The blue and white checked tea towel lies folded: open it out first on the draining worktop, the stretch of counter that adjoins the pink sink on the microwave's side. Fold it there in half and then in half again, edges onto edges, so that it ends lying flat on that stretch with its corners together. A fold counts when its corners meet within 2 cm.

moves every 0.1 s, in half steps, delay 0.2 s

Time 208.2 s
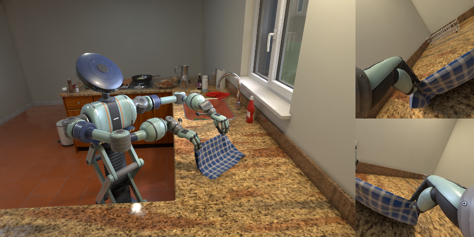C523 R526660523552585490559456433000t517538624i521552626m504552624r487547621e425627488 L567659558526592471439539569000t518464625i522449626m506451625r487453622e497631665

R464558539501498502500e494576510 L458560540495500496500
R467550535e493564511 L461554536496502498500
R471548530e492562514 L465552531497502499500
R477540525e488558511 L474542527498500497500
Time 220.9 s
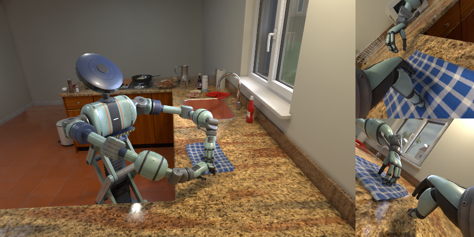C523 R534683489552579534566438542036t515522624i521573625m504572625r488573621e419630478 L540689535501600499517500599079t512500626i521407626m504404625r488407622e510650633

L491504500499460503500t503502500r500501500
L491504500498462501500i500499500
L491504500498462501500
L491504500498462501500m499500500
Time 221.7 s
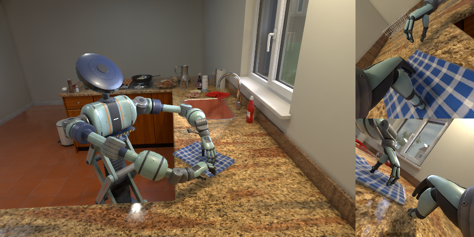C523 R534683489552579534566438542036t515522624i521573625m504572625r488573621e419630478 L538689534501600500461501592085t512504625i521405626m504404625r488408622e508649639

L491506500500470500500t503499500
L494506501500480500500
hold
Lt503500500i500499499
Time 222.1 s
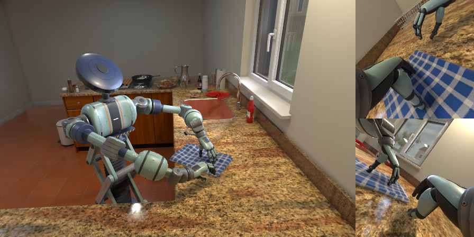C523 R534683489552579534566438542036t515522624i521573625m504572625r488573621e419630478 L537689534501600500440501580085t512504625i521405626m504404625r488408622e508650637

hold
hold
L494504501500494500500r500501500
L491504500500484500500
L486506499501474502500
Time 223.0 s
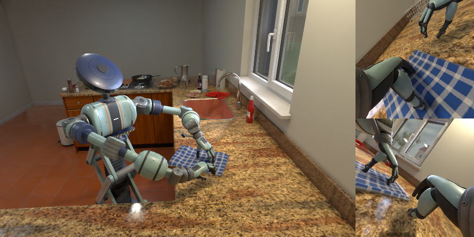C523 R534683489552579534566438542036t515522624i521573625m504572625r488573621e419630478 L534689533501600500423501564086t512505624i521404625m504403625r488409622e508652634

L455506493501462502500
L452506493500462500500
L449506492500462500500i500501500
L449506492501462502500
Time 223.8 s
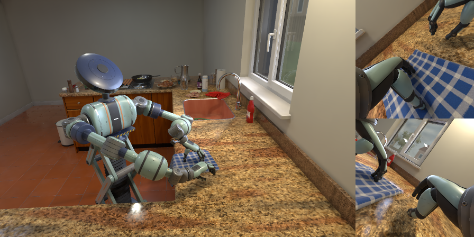C523 R534683489552579534566438542036t515522624i521573625m504572625r488573621e419630478 L516689529501600500401501514086t513504625i521405625m504403625r488409622e508661614

L468506495501490502500
L473506497
L483504503
L489504504
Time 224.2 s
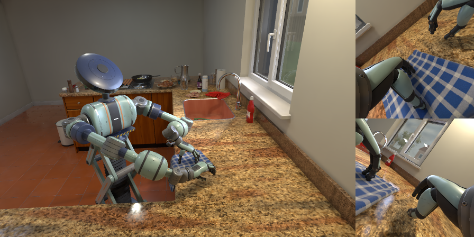C523 R534683489552579534566438543036t515522624i521573625m504572625r488573621e418630478 L510689528501600499400501504086t513504625i521405625m504402625r488409622e507663607

hold
hold
hold
Le509476495
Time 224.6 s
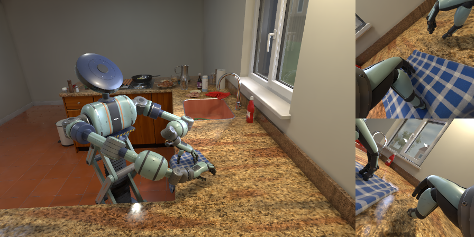C523 R534683489552579534566438542036t515522624i521573625m504572625r488573621e418630478 L508689527501600499400501503086t514504625i521405625m504402625r488409622e508660606

hold
hold
hold
hold
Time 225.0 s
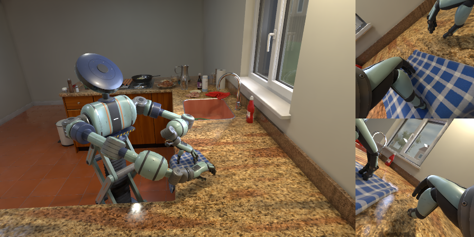C523 R534683489552579534566438542036t515522624i521573625m504572625r488573621e419630478 L508689528501600500400501503085t515504625i521405625m504403625r488409622e509657606

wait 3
L503504505
L525504511500498500500
L547504517500496500500
L559504519t500498500r500501500
L563504522500498500500m500499500
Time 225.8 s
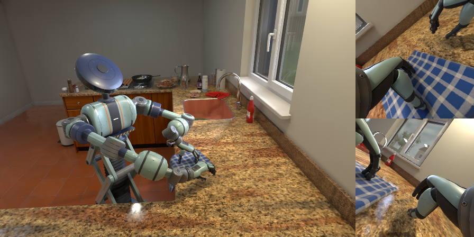C523 R534683489552579534566438542036t515522624i521573625m504572625r488573621e419630478 L510689528501600500400501502086t515506624i521405625m504405625r488409622e510656608

L563504522500496500500
L561504523i500501500m500500501
L562504524500494500500t500497500r500501500
L565504525500492500500
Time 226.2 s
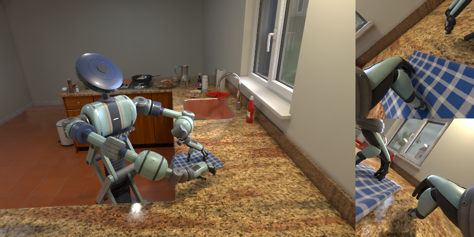C523 R534683489552579534566438542036t515522624i521573625m504572625r488573621e419630478 L524689532501600500400501500086t515506624i521405625m504406625r488410622e511654615

L567504529500490500500i500501500m499499500r500502500
L568504530501488502500t500497500i500502500m499500500
L568504530501486502500t500497501r499502500
L566504531498484501500
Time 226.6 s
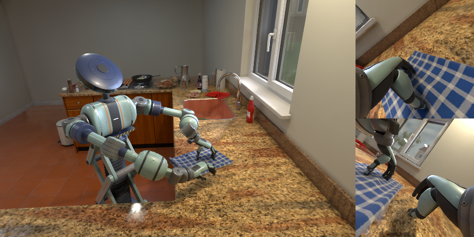C523 R534683489552579534566438542036t515522624i521573625m504572625r488573621e419630478 L539689537501600500400501494082t515504624i521406625m504407625r488411622e511652620

L562504532498486501500t500497501i500502501m500500501r500502500
L550504527500488500500i500502500
L528504516t500497500
hold
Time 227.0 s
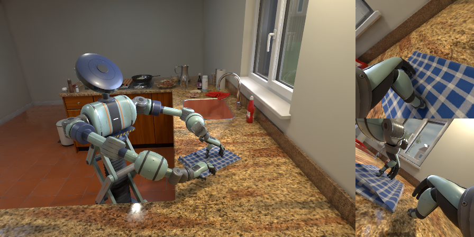C523 R534683489552579534566438542036t515522624i521573625m504572625r488573621e419630478 L553689543500600500401500484079t515503624i521408626m504409625r487413622e511651622

hold
Lt500497500r500501500
Lm500499500
Li500501500
Lr500501500
Lt500497500
Li500501500
L498504504t500498501
L497504502500502500500t500502501i500496501m500495501r500494501
L494504501500504500500t500507501i500491501m500489501r500488500
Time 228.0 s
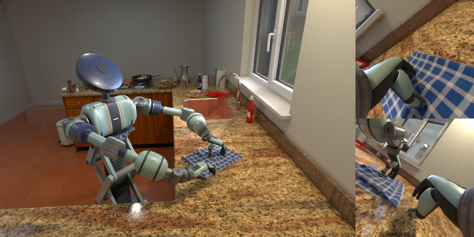C523 R534683489552579534566438542036t515522624i521573625m504572625r488573621e419630478 L555689544501600500402501482075t515500624i521410625m504411625r488415622e511650622

L492504502499506503500t500509499i500491500m500487500r500483500
L492506502499508503500t500508499m500488500r500486499
L492506502500508500500t500506499i500494499m500490500
L494506501t500505499m500491500
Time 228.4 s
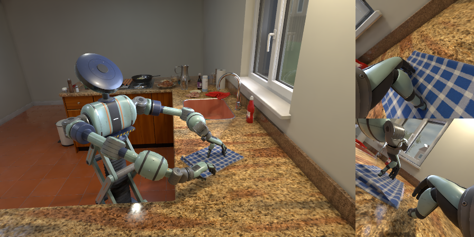C523 R534683489552579534566438542036t515522624i521573625m504572625r488573621e419630478 L554689544500600500401500485090t515507624i521401626m504402625r488401622e511650623

Li500497500
hold
L498504504i500501500
Lt500496501i500502500m500499500r500502500
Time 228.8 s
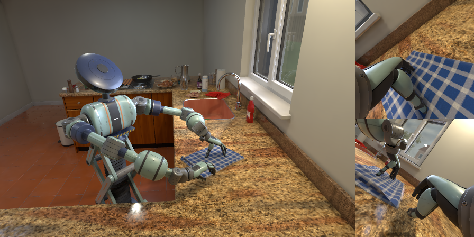C523 R534683489552579534566438542036t515522624i521573625m504572625r488573621e419630478 L554689544501600500401501488096t515512623i521396625m504396625r488396621e511650624

L499496503m500501500r500503500
L499474503t500498501i500498499m499500500r500501500
L501454506498504501500t500495501i500497499m500503500r500502500
L506446519500512500500t500493500i500500499m500506500r500505500
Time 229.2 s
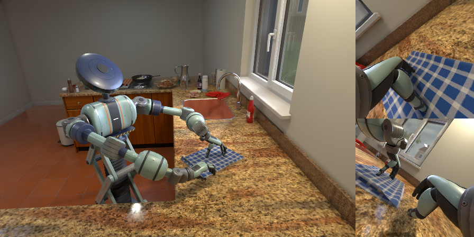C523 R534683489552579534566438542036t515522624i521573625m504572625r488573621e419630478 L554688544501600501401501488095t515509624i521402627m504395625r488398621e511650624

L512454533500520500500t500490500i500503499m500509500r500509500
L519470545500528500500t500491500i500505499m500510500r500506500
L524486553500534500500t500496500m500505500r500506500
L524492555498536501500t500497500m500505500r500505500
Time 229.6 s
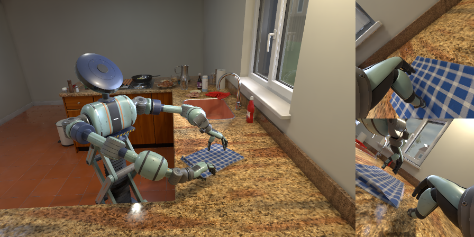C523 R534683489552579534566438542036t515522624i521573625m504572625r488573621e419630478 L556678548501600500400501499081t515500624i521405627m504402625r488404621e511646629

L524494555498536501500i500502499m500504500
L524494553500534500500t500497500i500500499m500501500
L524494553500534500500t501484500i500508501m500504500
L522496554500536500500t500499500i500502500m500501500
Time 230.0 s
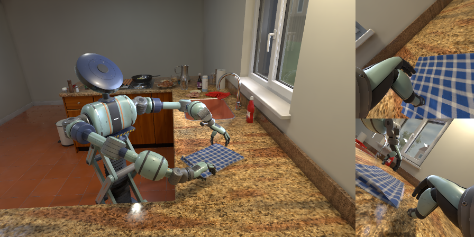C523 R534683489552579534566438542036t515522624i521573625m504572625r488573621e419630478 L562677560500600500404500527072t515496624i521409625m504409625r488410621e508641644

L520498555500536500500t500493500i500506500m500504500r500503500
L516502553500534500500t500503500i500498500m500501500r500501500
L514506552500534500500i500501500m500504500r500504500
L509510552500534500500t500497500i500503500m500502500
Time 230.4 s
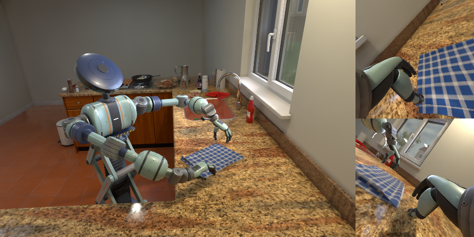C523 R534683489552579534566438542036t515522624i521573625m504572625r488573621e419630478 L567677571500600500414500552062t515489625i521414625m504411625r488411621e503636656

L506512552500536500500t501486499i500510500m500504500
L504516551500536500500t500501500i500499500m500501500
L504518551499534498500i500499500m500502500r500501500
L503518549499534498500
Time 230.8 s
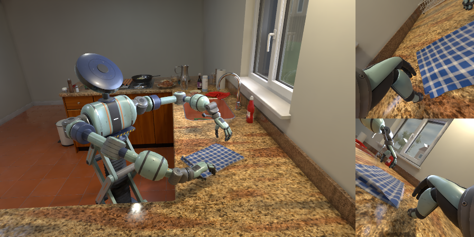C523 R534683489552579534566438542036t515522624i521573625m504572625r488573621e419630478 L569679581499600500429499570055t515486625i521417626m504414625r488414621e498632664

L502516547502534499500
L500514541502530499500
L499510531500522500500
hold
